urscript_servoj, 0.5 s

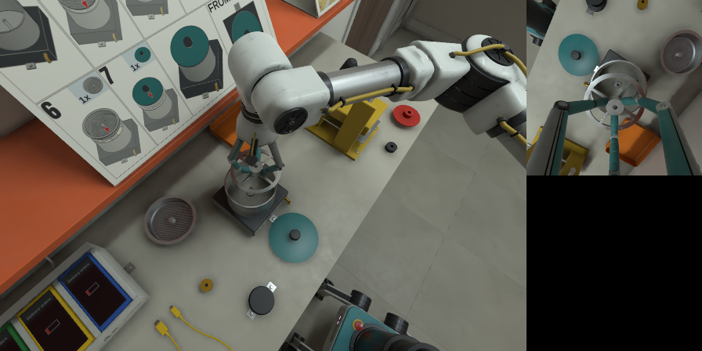R joints 102 32 -89 88 97 -96 61, 659 -147 181, -1 -1 -100, 100 -9 0, 27, tips 0 -19 199, 18 11 199, -17 10 199. Torso joints 318. Camera 508 110 725, 20 -40 -89, -84 -53 5
servoj([1.7816, 0.5638, -1.5601, 1.5390, 1.6907, -1.6736, 1.0668])
rq_move(216)
set_thumb([0.000, -0.019, 0.199])
set_index([0.018, 0.011, 0.199])
set_middle([-0.017, 0.010, 0.199])
set_torso([0.318])

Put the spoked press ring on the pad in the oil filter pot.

servoj([1.7548, 0.5350, -1.5606, 1.5366, 1.6699, -1.6499, 1.0911])
rq_move(237)
set_thumb([0.000, -0.007, 0.195])
set_index([-0.001, 0.001, 0.192])
set_middle([0.001, 0.001, 0.193])
